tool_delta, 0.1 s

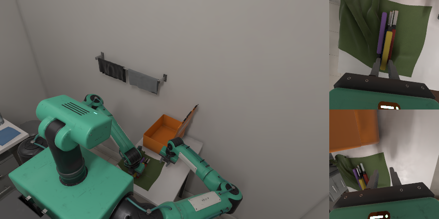R 100 1001 751, -21 97 12, 88 24 -40, 33. L -66 1025 682, 8 98 18, 90 1 -44, 23. Base. Camera 1063, 6 61 79, 99 -10 0

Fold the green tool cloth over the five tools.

R501499502498500500500 L502500492500501500503 B500500500
